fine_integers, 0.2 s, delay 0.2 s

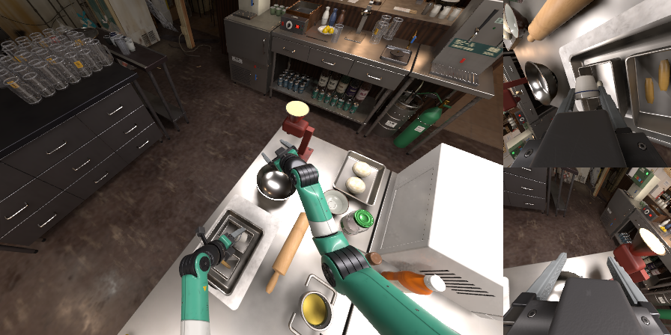R 613 -304 252, 84 -14 -53, 6 -94 34, 80. L 405 -46 97, 24 -57 -79, -27 74 -61, 43. Base. Camera 261 -31 820, 47 -23 -85, -45 -89 0
61288,-30423,25205,25121,3167,13438,8000,40487,-4629,9667,-5145,28026,-9539,4324,0,0,0

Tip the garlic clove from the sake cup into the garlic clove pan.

61292,-30427,25208,25120,3167,13437,8000,41132,-4451,8816,-11246,26603,-12013,3593,11,-4,1
